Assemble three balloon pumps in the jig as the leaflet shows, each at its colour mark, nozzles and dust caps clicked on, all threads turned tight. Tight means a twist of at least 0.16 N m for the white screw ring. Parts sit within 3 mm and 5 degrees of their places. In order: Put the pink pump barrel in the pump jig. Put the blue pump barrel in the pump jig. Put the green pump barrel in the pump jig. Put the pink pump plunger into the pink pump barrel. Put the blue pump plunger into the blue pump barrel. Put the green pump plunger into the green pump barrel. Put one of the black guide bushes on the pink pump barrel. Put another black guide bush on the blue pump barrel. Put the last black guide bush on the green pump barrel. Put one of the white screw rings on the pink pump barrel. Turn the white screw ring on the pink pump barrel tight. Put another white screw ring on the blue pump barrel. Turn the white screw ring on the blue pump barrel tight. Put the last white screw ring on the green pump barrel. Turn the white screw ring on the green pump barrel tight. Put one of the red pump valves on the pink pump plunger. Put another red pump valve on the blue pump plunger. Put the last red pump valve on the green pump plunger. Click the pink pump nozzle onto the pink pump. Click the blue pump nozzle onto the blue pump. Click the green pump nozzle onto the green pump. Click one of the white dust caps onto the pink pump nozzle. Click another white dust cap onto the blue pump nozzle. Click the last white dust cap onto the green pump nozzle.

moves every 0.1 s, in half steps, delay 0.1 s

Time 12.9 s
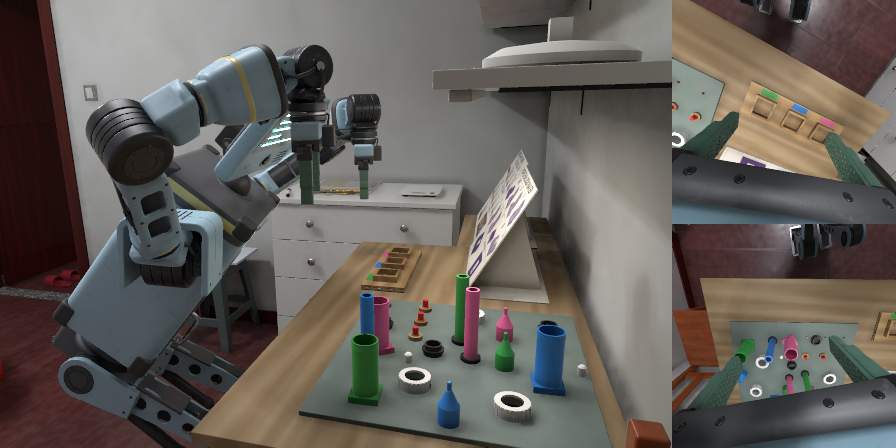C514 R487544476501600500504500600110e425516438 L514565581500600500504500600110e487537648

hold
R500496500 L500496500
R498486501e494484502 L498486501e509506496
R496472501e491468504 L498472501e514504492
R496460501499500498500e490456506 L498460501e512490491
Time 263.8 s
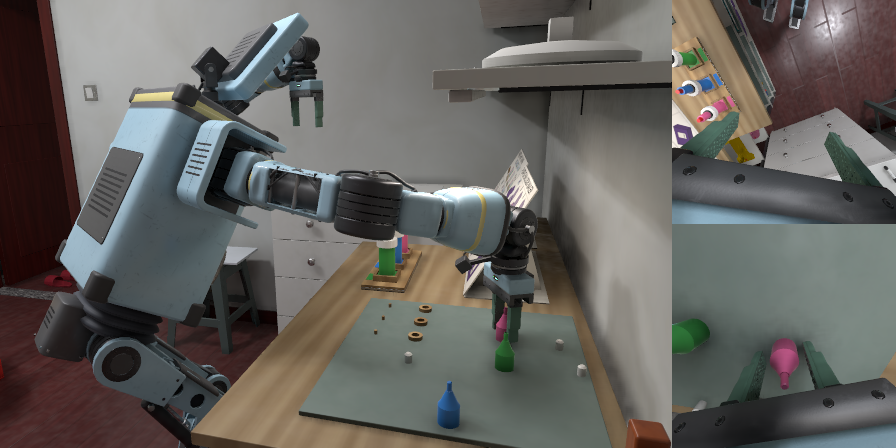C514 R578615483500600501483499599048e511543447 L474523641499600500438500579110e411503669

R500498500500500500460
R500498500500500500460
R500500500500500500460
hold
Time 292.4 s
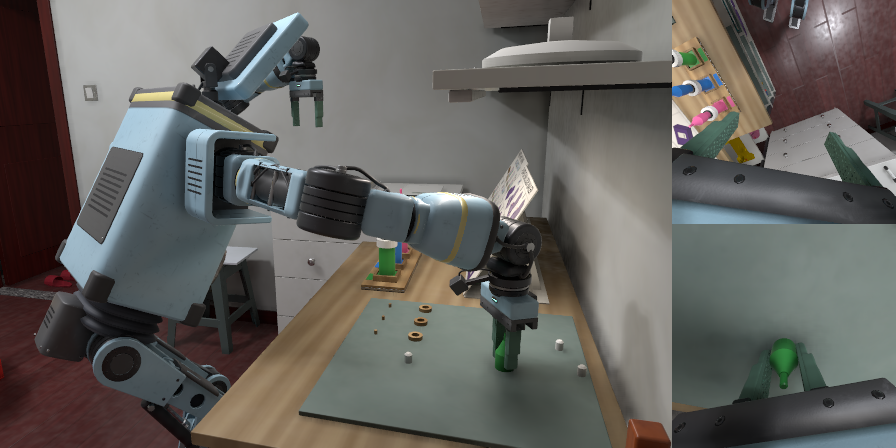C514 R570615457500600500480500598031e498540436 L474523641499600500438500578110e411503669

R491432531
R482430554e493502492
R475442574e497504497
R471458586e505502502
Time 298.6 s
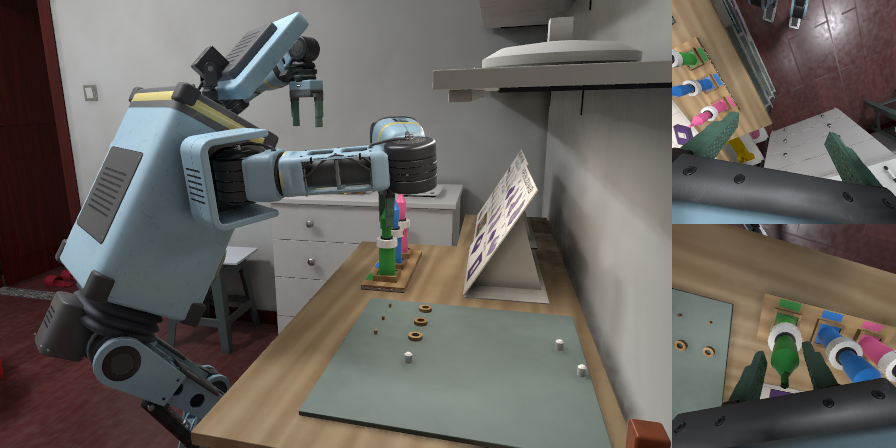C514 R527579569500600500480500598046e533533492 L474523641499600500438500579110e411503669

R501430463
R499454441e485482446
R500486421e479496422
R500510406
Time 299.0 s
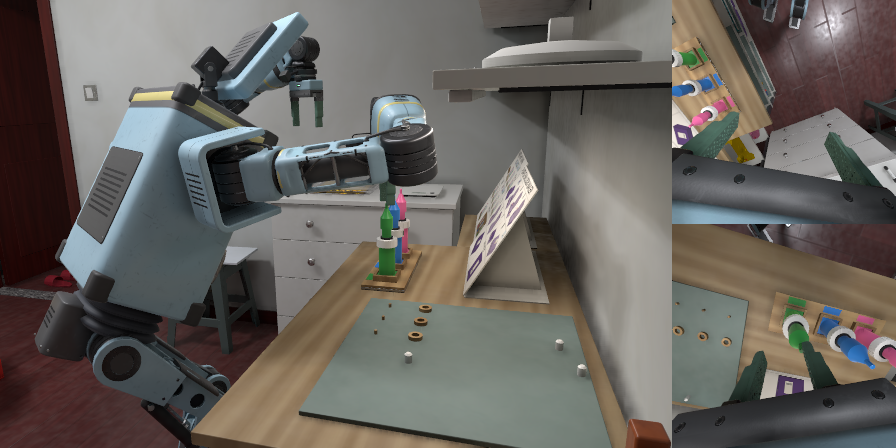C514 R527565561500600500480500598046e531528486 L474523641499600500438500578110e411503669

R501520401500500500482
R501528401
R501530401
R499530402
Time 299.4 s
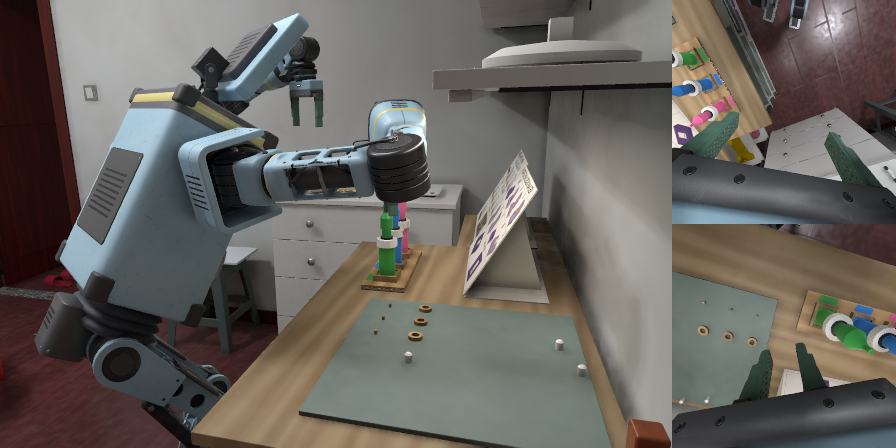C514 R527569540500600500480500598028e524532465 L474523641499600500438500578110e411503669

R499530402
R501532401
R501532401
R499534404500500500500
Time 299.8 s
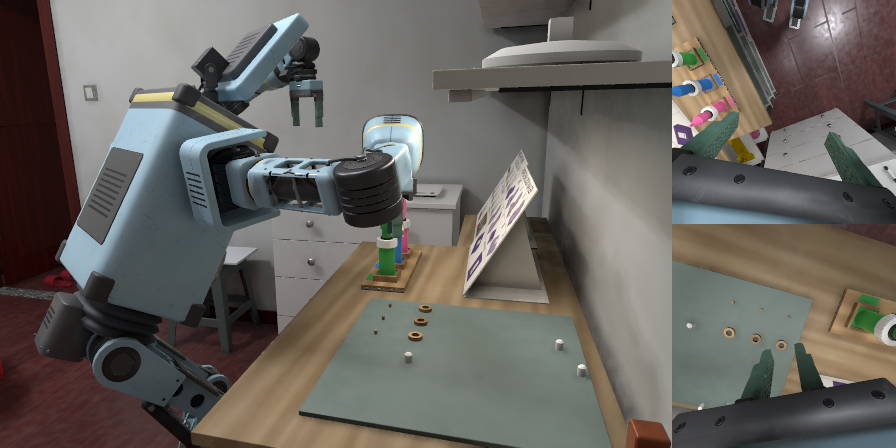C514 R528576519500600500480500598028e509537445 L474523641499600500438500578110e411503669

R499534404
R501534401e410514445
R501532401e409514453
R499532404500500500500e413510463
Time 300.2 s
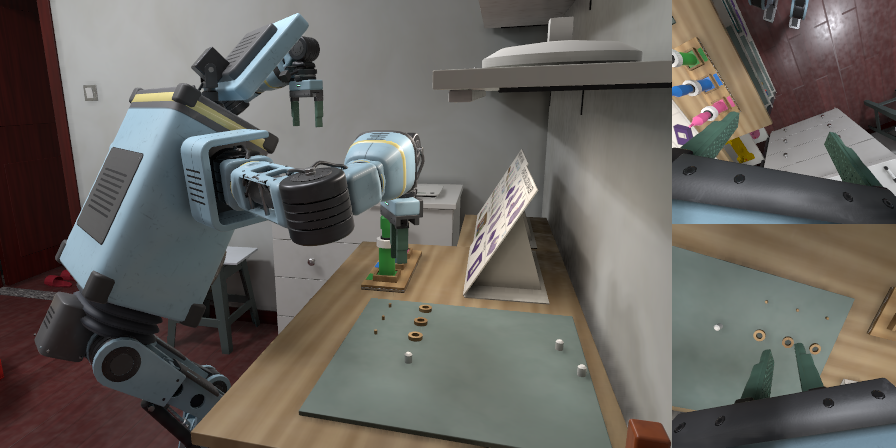C514 R528583497500600500480500598028e490540431 L474523641499600500438500579110e411503669

R499534404e418506471
R499538404e426508479
R501544408e434506485
R500558421e447506490
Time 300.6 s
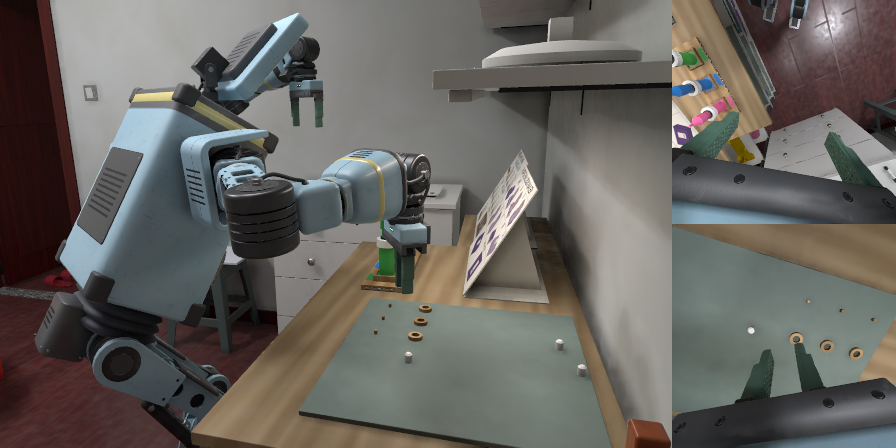C514 R529591476500600501480499598028e472542424 L474523641499600500438500578110e411503669

R500570440e463502493
R499566464e482506498
R501552485
R499530496
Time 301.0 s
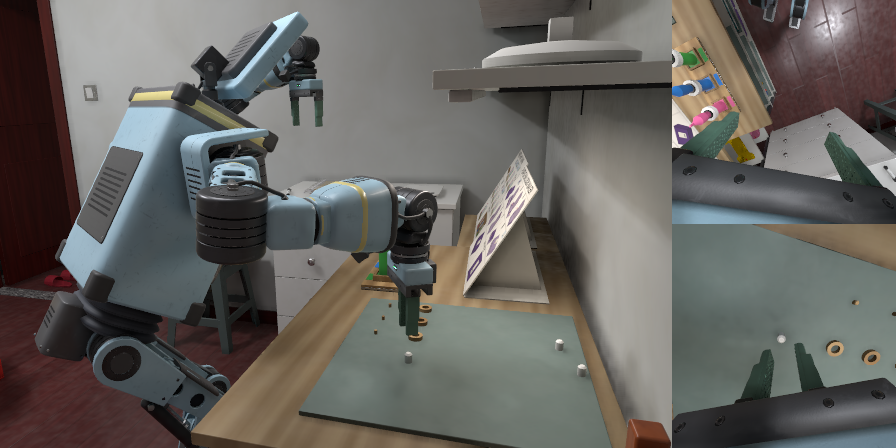C514 R529604463500600501480499598028e463543422 L474523641500600500438500579110e411503669

hold
hold
R500500500
R500504500e504490499 Le497492503
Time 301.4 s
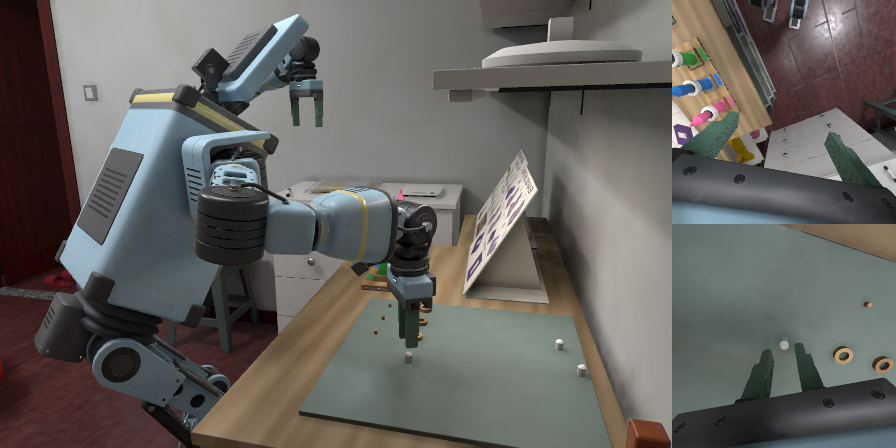C514 R529608462500600500480500598028e463543422 L474523641499600500438500578110e411504669

R500520500
R503538501
R500542500
R500532500
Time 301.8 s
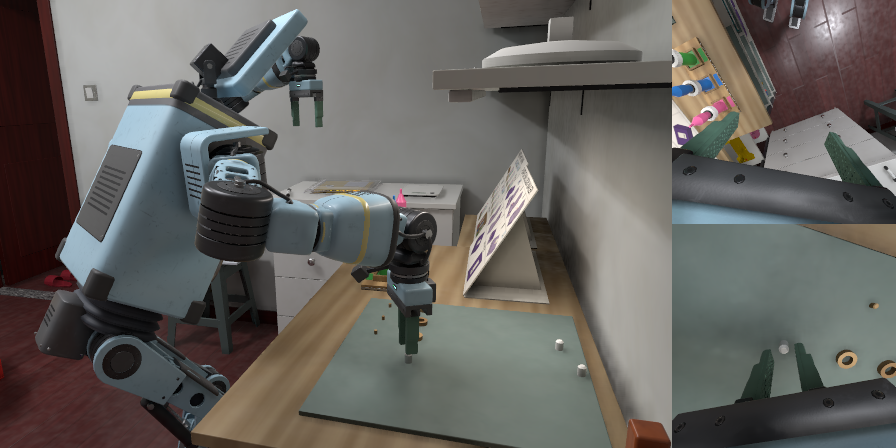C514 R529613462500600500480500598028e465542422 L474524641499600500438500579110e411503669

R500518500
R500506500
hold
R500500500500500500472
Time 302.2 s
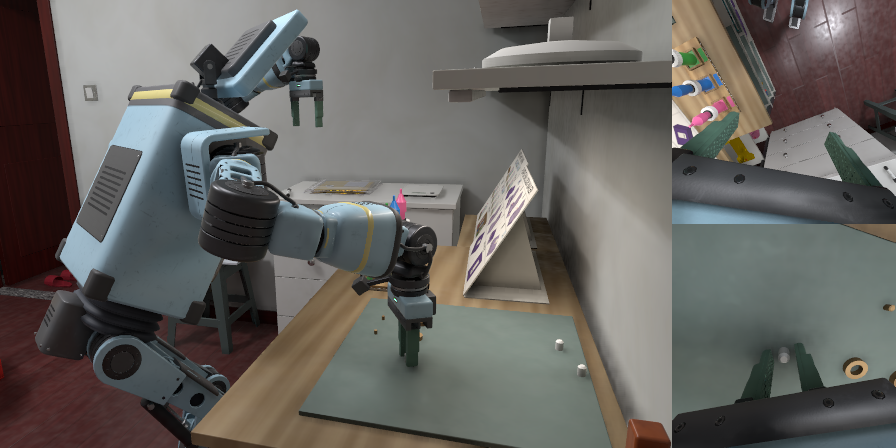C514 R529617462500600500480500598028e466542423 L474523641499600500438500579110e411503669

hold
hold
hold
hold
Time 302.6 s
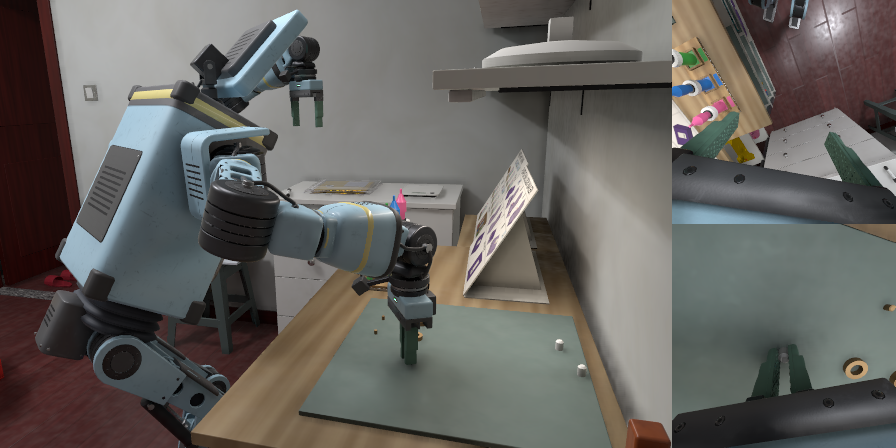C514 R529617462500600500480500598013e466542423 L474523641499600500438500579110e411503669

hold
R501472502e491506499
R501444508
R502426527
R509422550
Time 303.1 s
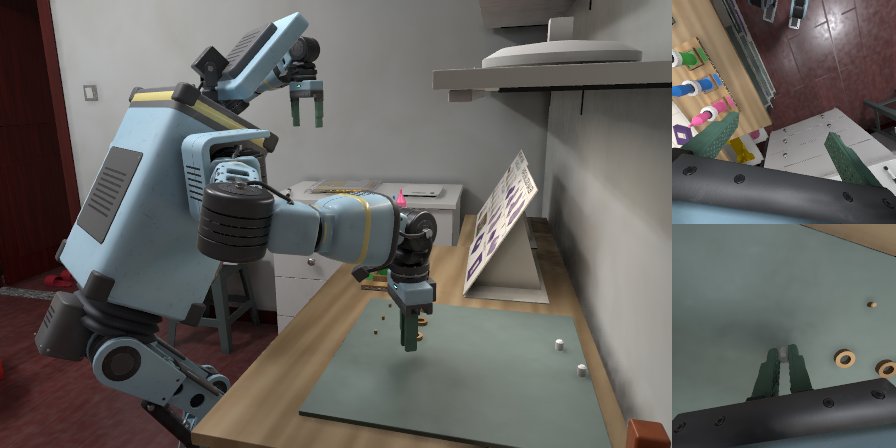C514 R529609464501600500480500598013e465542422 L474523641499600500438500578110e411503669

R513436572e554500511
R515452589
R516464597
R515472599
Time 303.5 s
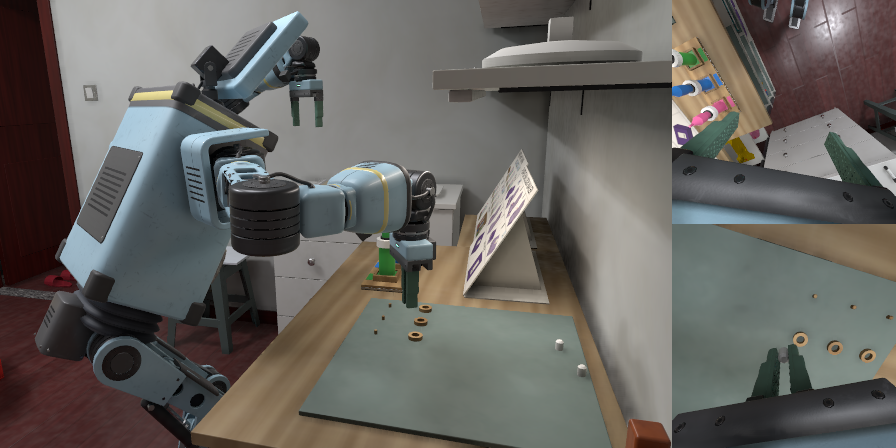C514 R532596480501600500480500598013e475541425 L474523641499600500438500579110e411503669

R515474601
R515474601
R515474601
R517474601
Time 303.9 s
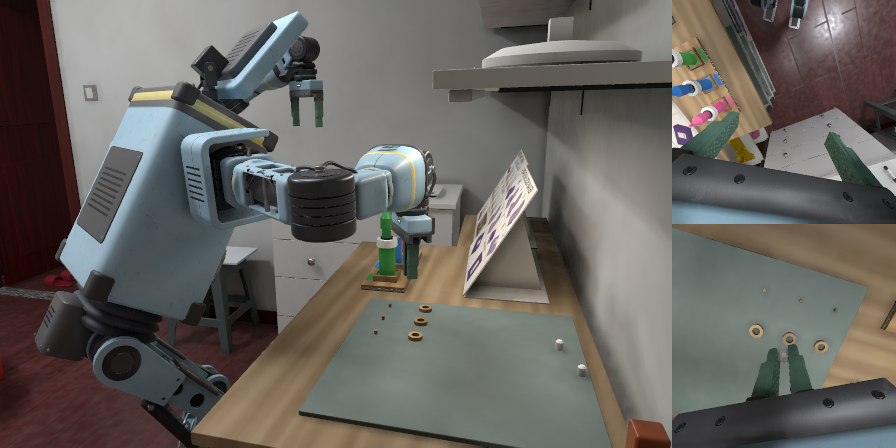C514 R534590502500600500480500598013e494539433 L474523641499600500438499579110e411503669

R515476599
R515476599e579486572
R515474599e573482577
R515474599e568478581
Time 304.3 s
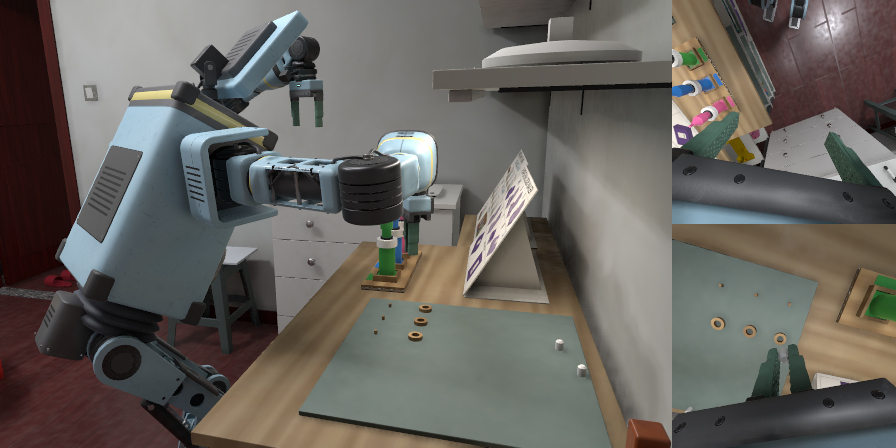C514 R537584524500600500480500598013e512537449 L474523641499600500438500579110e411503669

R513476600
R514474602
R513474600
R513474600
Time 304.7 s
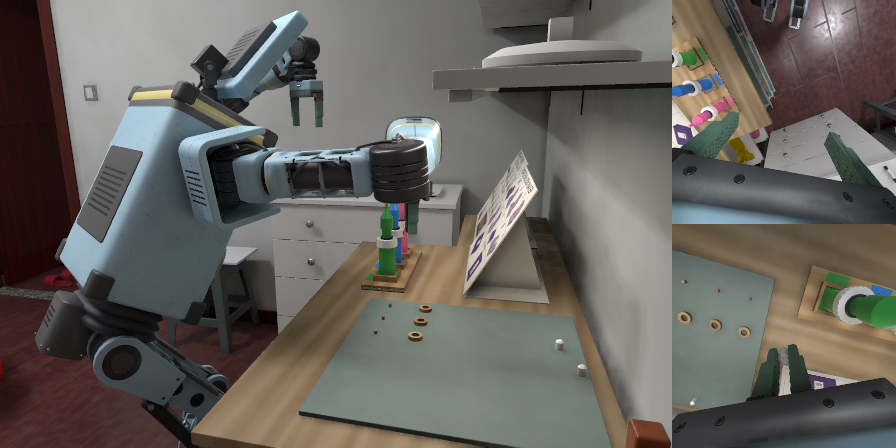C514 R540579546500600500480500598013e525533468 L474523641499600500438500578110e411503669

R511476601
R509476602e527480597
R507476602e516478597
R507474602e509480597
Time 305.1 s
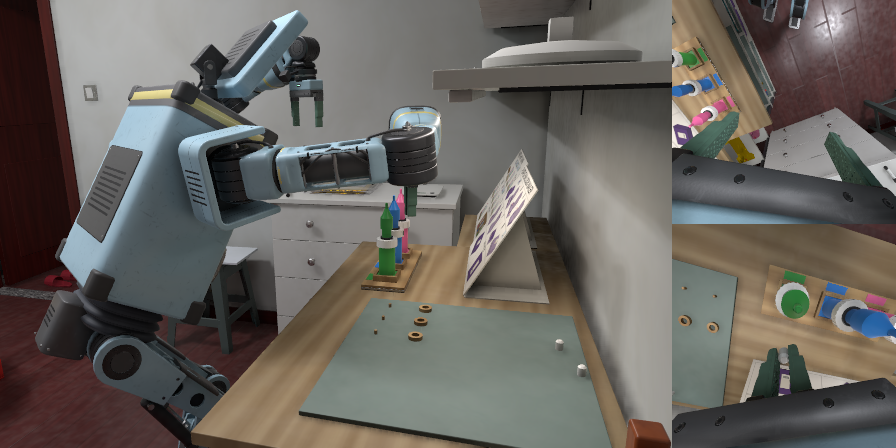C514 R542573568500600500480500598013e532529489 L474523641499600500438500579110e411503669

R505476601e503480604
R503476602
R503476602
R500478601
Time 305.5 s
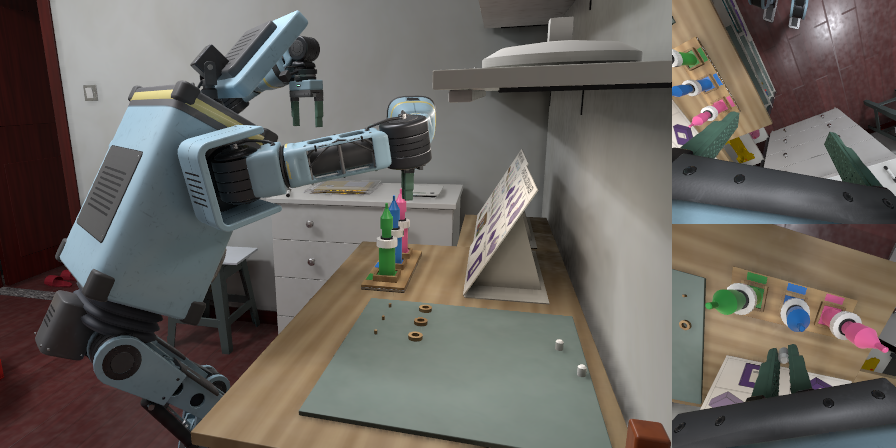C514 R542568591499600500480500598013e532525512 L474523641499600500438500578110e411503669

R498480601
R499482597
R500488579
R500496556
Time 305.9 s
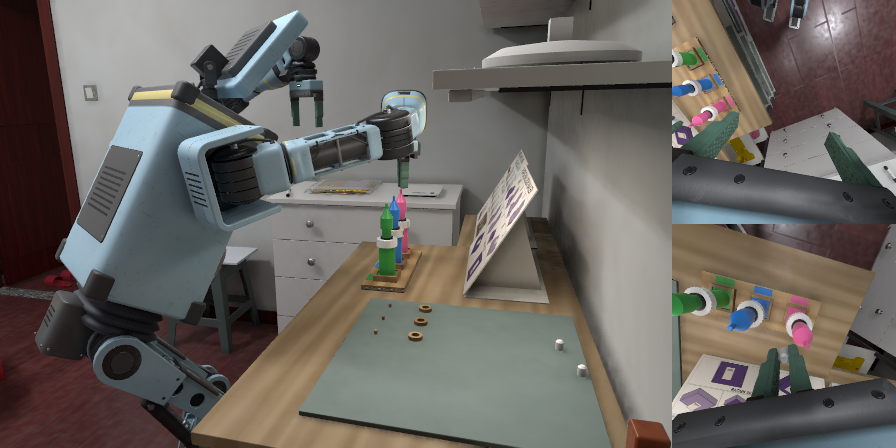C514 R541564612499600500480500598013e527523535 L474523641499600500438500578110e411503669

R500500528
hold
hold
R502500499
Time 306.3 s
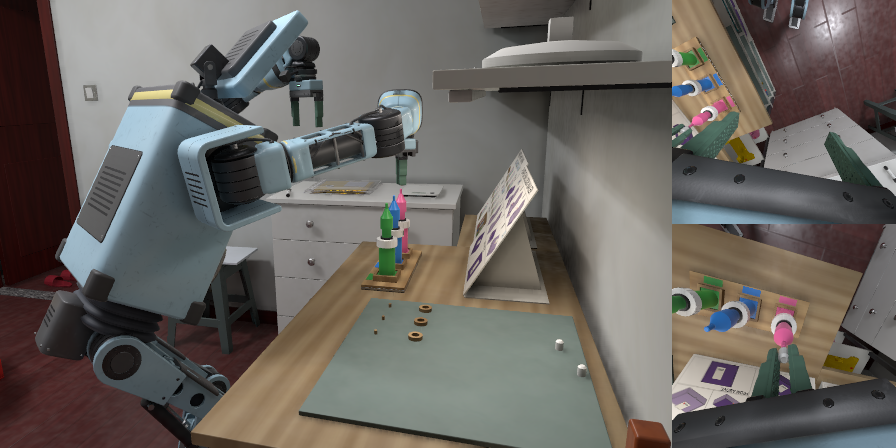C514 R541563617500600500480499598013e523522543 L474523641499600500438500579110e411503669

hold
hold
R498504501
R497508499e501496497
R497512499
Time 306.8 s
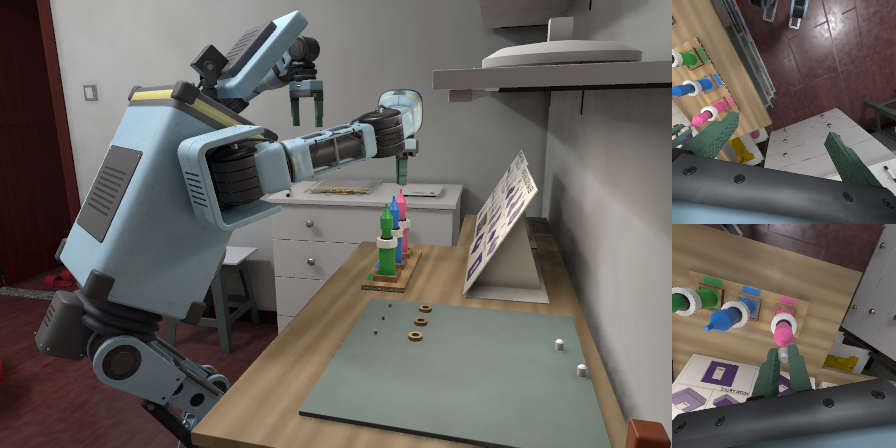C514 R541564617500600501480499598013e523522543 L474523641499600500438500579110e411503669

R497510499
R500512500
R500510500
R500510500
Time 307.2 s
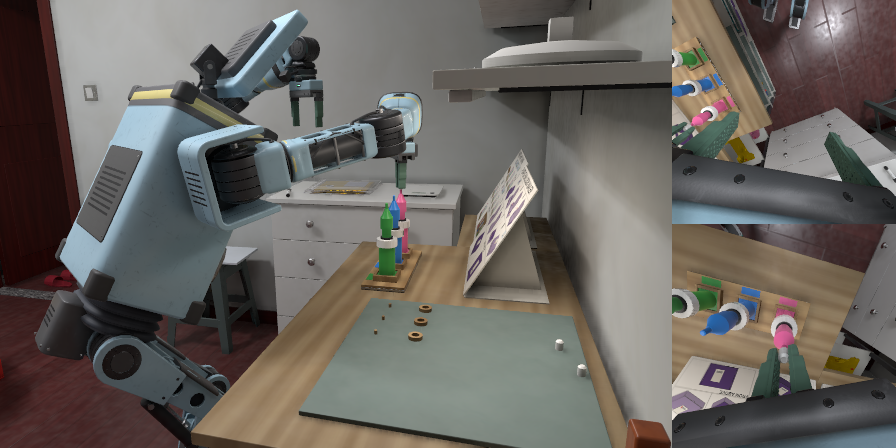C514 R540566617500600500480499598013e523523542 L474523641499600500438500578110e411503669

R500510500
R500512500
R500512500
R500512500
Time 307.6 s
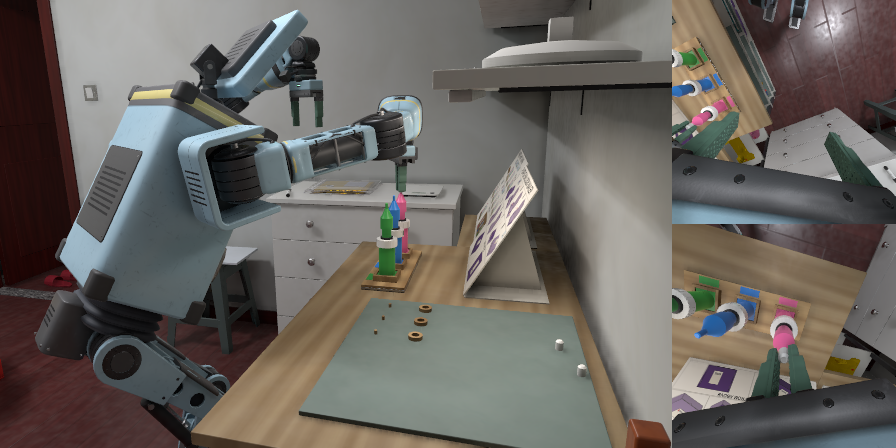C514 R541568617500600501480499598013e524524542 L474523641499600500438500578110e411503669

R500516500
R500512500
R502504499
R500500500
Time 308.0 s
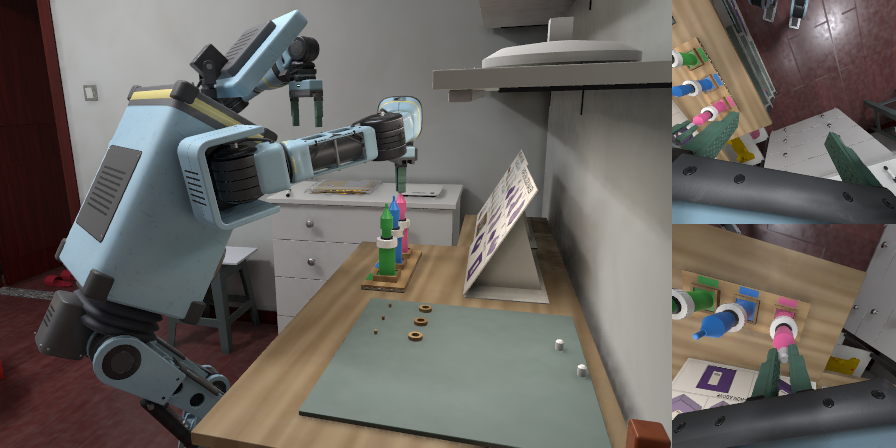C514 R540569617500600501480499598013e524524542 L474523641499600500438500579110e411503669

R500498500
hold
hold
R500500500500500500515
hold
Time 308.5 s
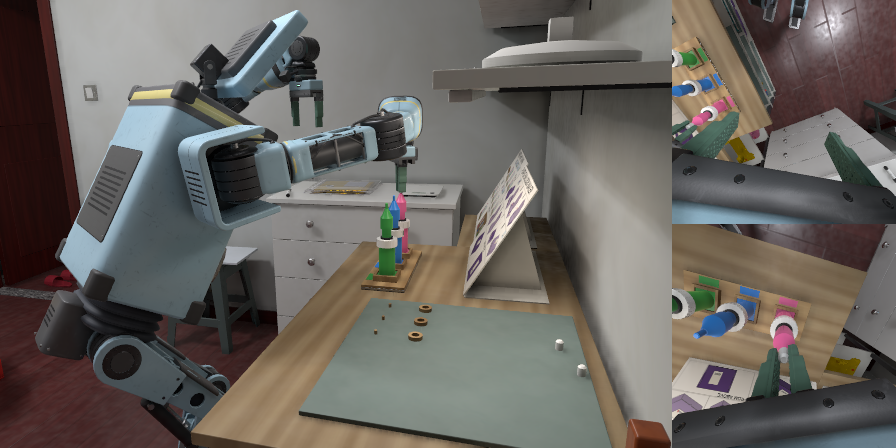C514 R541568617500600501480499598013e524524542 L474523641499600500438500578110e411503669

hold
hold
hold
hold
R502480493
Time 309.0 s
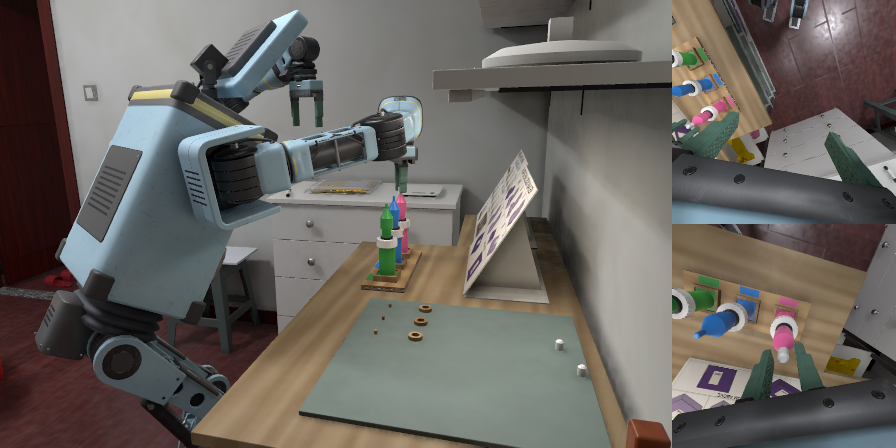C514 R541568617500600500480499598028e524524542 L474523641499600500438500578110e411503669

R504462481
R509468456
R516492430e527492432
R522516412
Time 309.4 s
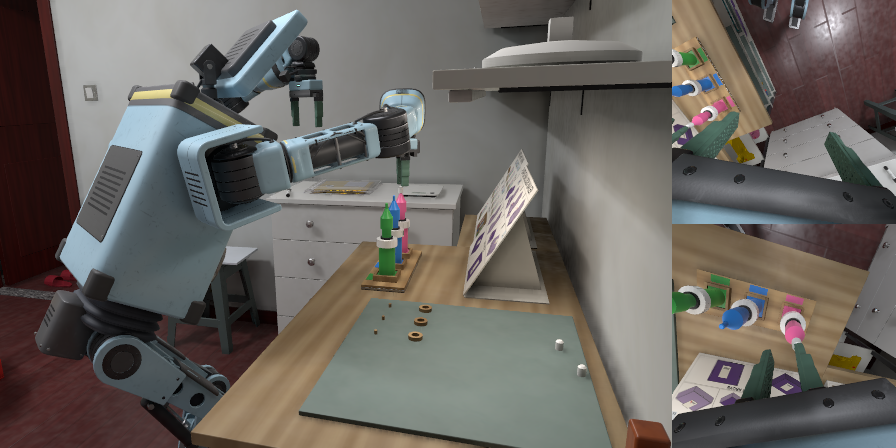C514 R542563610500600501480499598028e525522538 L474523641499600500438500578110e411503669

R525528405
R525534403
R524538405
R524540407e508520409
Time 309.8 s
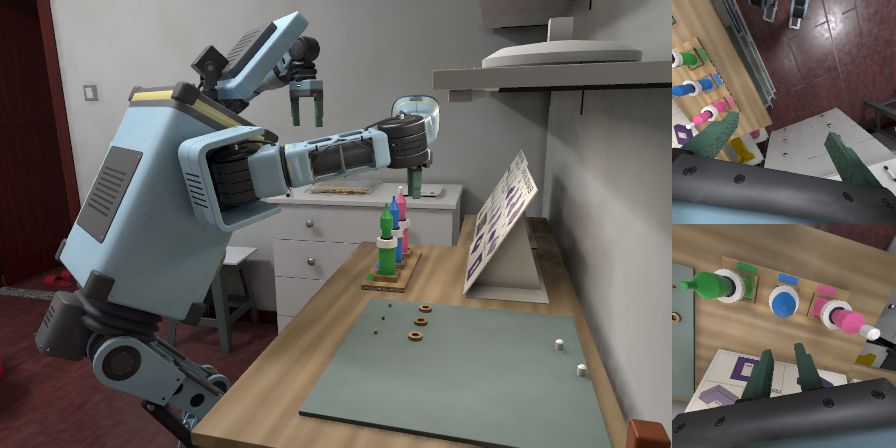C514 R548569590500600501480499598028e532525517 L474523641499600500438500579110e411503669

R526540406e502516411
R527540404
R530538405
R531536407
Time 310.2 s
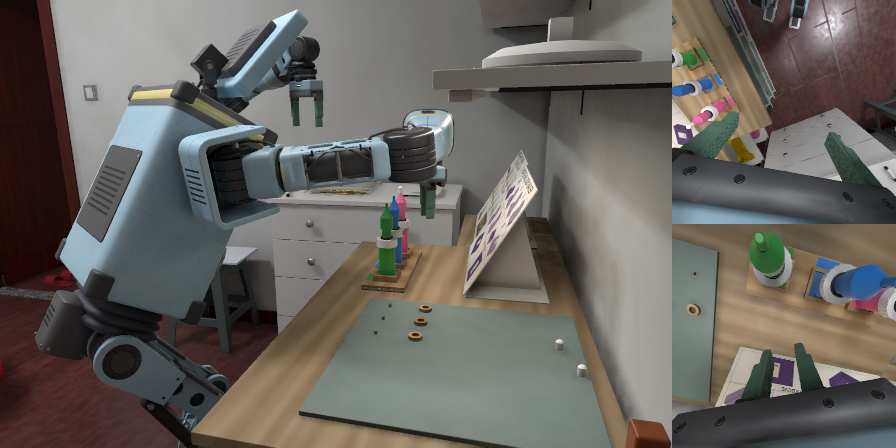C514 R554578570500600501480499598028e533529497 L474523641499600500438500578110e411503669

R532534406
R534532405
R536530405e477510430
R539528406e476506437
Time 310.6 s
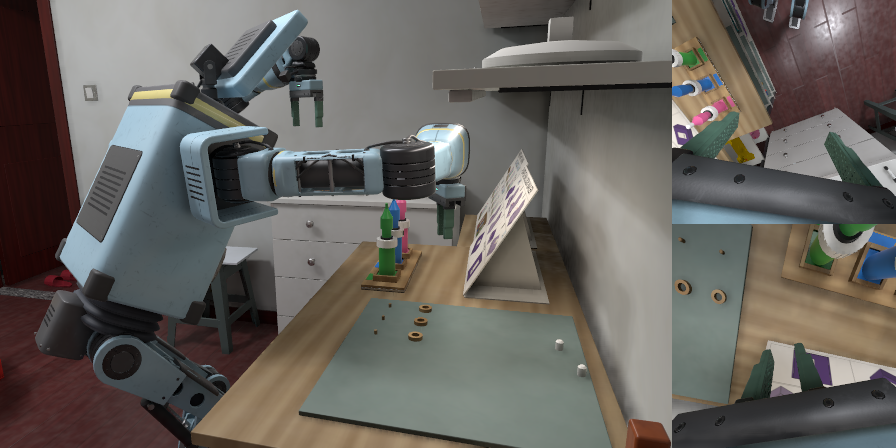C514 R562585549500600501480499598028e530534480 L474523641499600500438500578110e411503669

R539526406
R541524405
R543522406
R543520406
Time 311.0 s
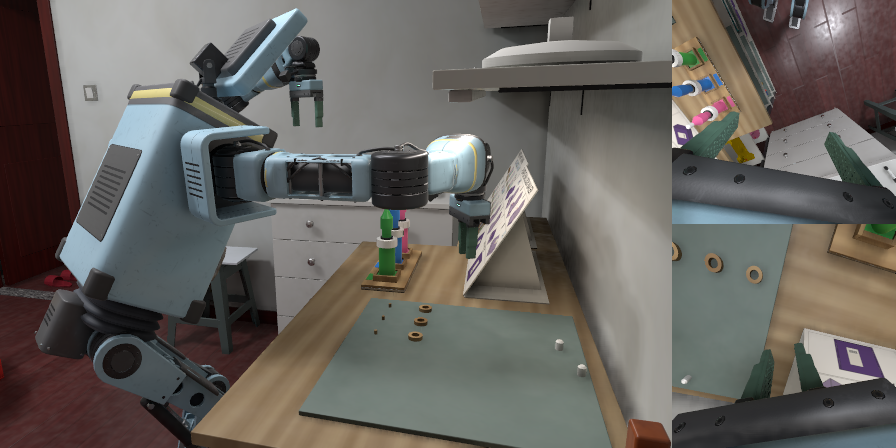C514 R571591529500600501480499598028e525536468 L474523641499600500438500578110e411502669

R543518406
R543516406
R546516407
R548516407
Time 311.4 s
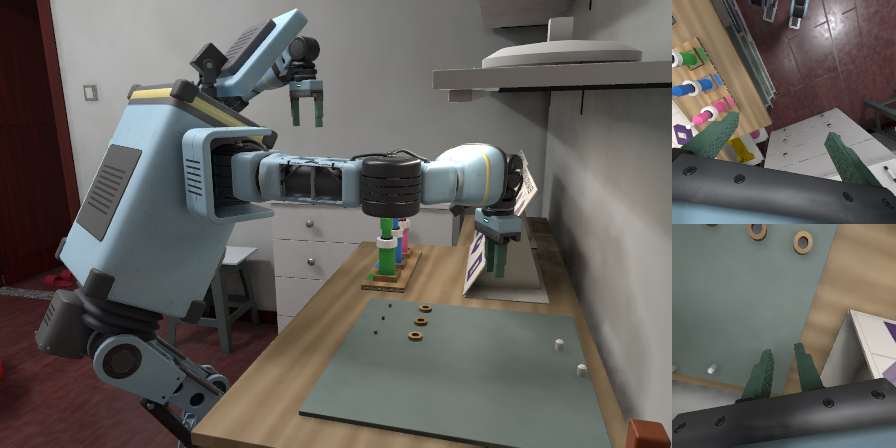C514 R581595508500600501480499598028e521538460 L474523641499600500438500578110e411502669

R548514407
R547514405
R546516407e504496505
R545526412
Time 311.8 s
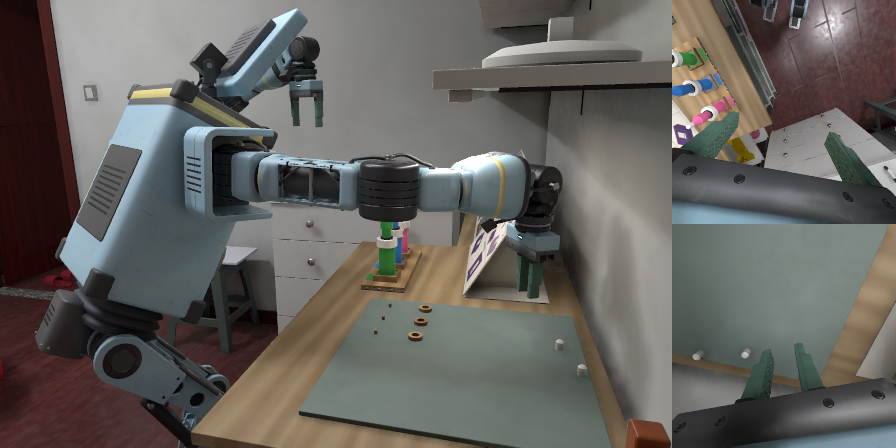C514 R591598488500600501480499598028e520539458 L474523641499600500438500578110e411502669

R544532419
R529540442
R516540468
R508526488
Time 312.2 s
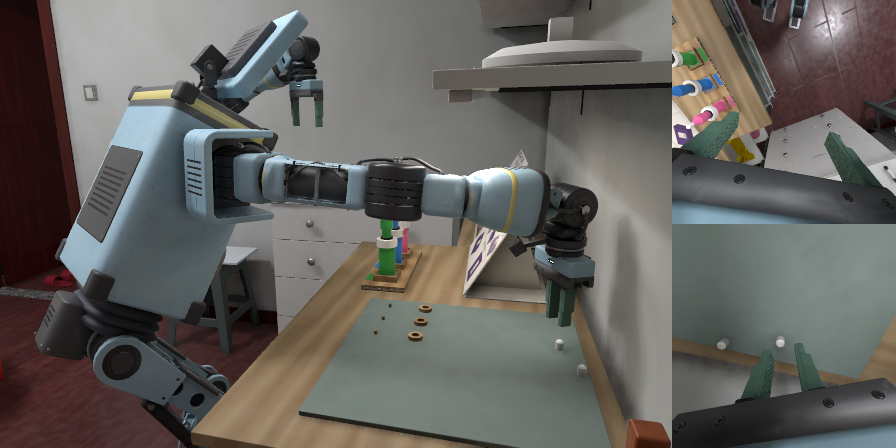C514 R599606473500600501480499598028e523541463 L474523641499600500438500579110e411503669

R503510497
hold
hold
R500520500
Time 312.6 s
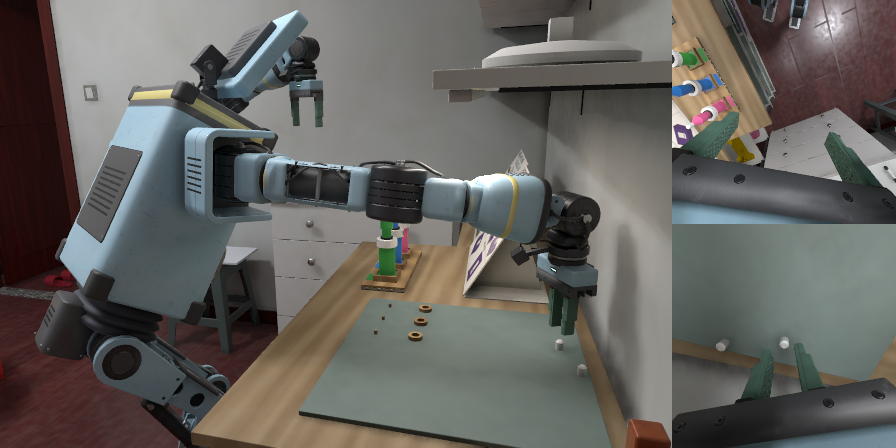C514 R600608472500600501480499598028e524542465 L474523641499600500438500579110e411503669

R500540500
R498544501
R500534500
R501518502
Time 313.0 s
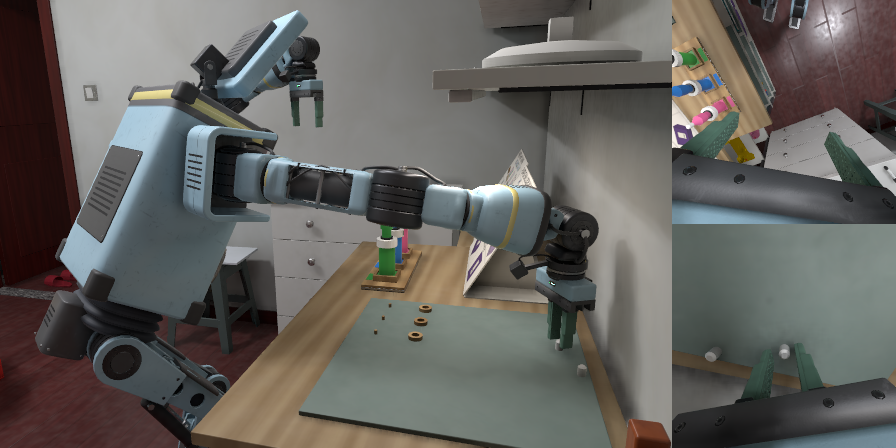C514 R600615472500600501480499598028e524545466 L474523641499600500438500579110e411503669

hold
R500500500
R499500498500500500472
hold
